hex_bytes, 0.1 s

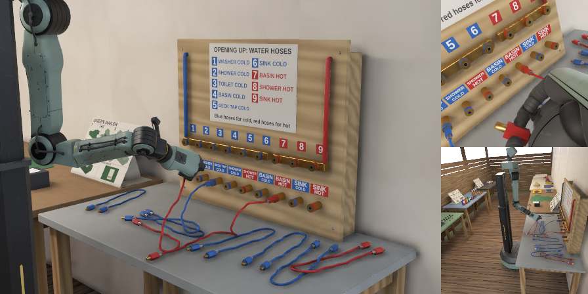R -119 449 1815, -7 57 82, 98 18 -4, 2, tips 22 43 128, 24 73 129, 8 54 75, -13 52 68. Base. Camera 683, 0 20 98, 100 1 0

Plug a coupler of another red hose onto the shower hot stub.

7E58808B07597C08C3FFF800800800800800800800800800800800800800800800
